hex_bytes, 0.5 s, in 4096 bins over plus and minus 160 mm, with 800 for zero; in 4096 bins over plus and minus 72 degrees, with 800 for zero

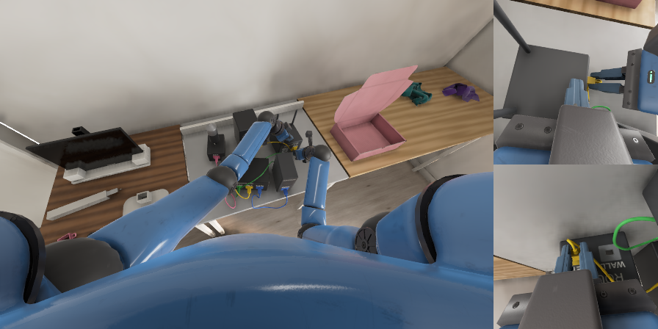R 269 734 492, -12 81 58, -96 4 -26, 16. L 219 663 533, 63 75 20, 29 2 -96, 0. Base. Camera 781, 0 87 49, 100 0 0

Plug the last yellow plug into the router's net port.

82180782E803760801FFF800800800800800800FFF8047FF801
